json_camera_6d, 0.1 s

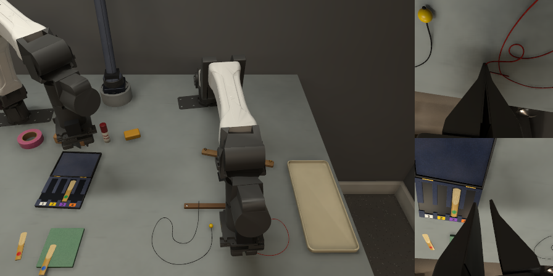R -306 12 799, 5 80 60, 93 -26 27, 14. L 64 223 701, 3 89 46, 100 -5 4, 0. Camera 656, 0 -73 -68
{"right": {"position": [-0.306, 0.012, 0.799], "rotation": [-0.371, -0.544, 0.752, 0.927, -0.257, 0.272], "gripper": 0.014}, "left": {"position": [0.064, 0.223, 0.701], "rotation": [-0.057, -0.453, 0.890, 0.998, -0.053, 0.037], "gripper": 0.000}}

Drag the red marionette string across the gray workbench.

{"right": {"position": [-0.306, 0.012, 0.798], "rotation": [-0.371, -0.544, 0.753, 0.928, -0.257, 0.271], "gripper": 0.014}, "left": {"position": [0.053, 0.209, 0.703], "rotation": [0.034, -0.467, 0.883, 0.999, 0.012, -0.032], "gripper": 0.000}}
